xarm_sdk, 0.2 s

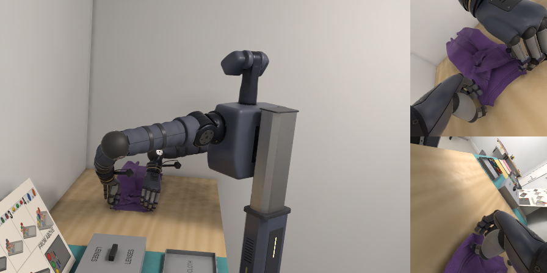R 312 230 822, 10 12 -99, -86 51 -3, 27, tips 15 26 124, 21 68 126, 4 68 125, -13 68 122, -28 70 109. L 406 354 822, 0 1 -100, -64 77 0, 27, tips 15 -26 125, 21 -68 126, 4 -68 125, -12 -68 122, -27 -71 109. Base. Camera -1165 1350 1536, 71 -67 -21, -67 -74 9
right.set_servo_cartesian([312.0, 230.0, 822.4, -178.3, 8.9, -120.1])
right.set_gripper_position(237)
right.move_thumb(15.0, 25.8, 124.0)
right.move_index(21.1, 67.5, 125.5)
right.move_middle(4.1, 67.6, 125.3)
right.move_ring(-12.7, 68.4, 121.7)
right.move_little(-27.6, 70.4, 109.0)
left.set_servo_cartesian([406.3, 353.9, 821.7, 179.8, 0.3, -140.4])
left.set_gripper_position(237)
left.move_thumb(15.3, -26.0, 124.8)
left.move_index(21.3, -67.8, 125.7)
left.move_middle(4.0, -67.7, 125.5)
left.move_ring(-12.4, -68.4, 121.6)
left.move_little(-27.4, -70.9, 108.9)
base.move(0.0, 0.0, 0.0)

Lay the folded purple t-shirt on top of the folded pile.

right.set_servo_cartesian([312.2, 230.2, 819.6, -178.4, 8.9, -120.2])
right.set_gripper_position(234)
right.move_thumb(15.0, 25.7, 124.0)
right.move_middle(4.1, 68.2, 125.3)
right.move_ring(-12.7, 68.8, 121.7)
right.move_little(-27.6, 70.8, 109.2)
left.set_servo_cartesian([406.4, 354.1, 819.5, 179.8, 0.3, -140.4])
left.set_gripper_position(240)
left.move_thumb(15.2, -26.1, 124.8)
left.move_middle(3.9, -68.0, 125.5)
left.move_ring(-12.5, -68.3, 121.6)
left.move_little(-27.3, -70.7, 108.9)
